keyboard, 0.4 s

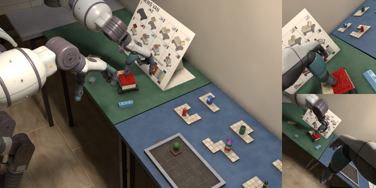R -155 856 966, 0 100 0, 75 0 66, 119, tips 21 -14 152, 30 130 154, 6 130 155. L 11 1018 1273, -4 100 -1, -95 -4 -30, 64, tips 20 1 153, 21 -113 155, 9 -54 92. Camera 1103, 1 67 74, 100 -2 0

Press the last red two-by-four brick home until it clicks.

L> a6 r20 s2 x14 thumb 1 -2 0
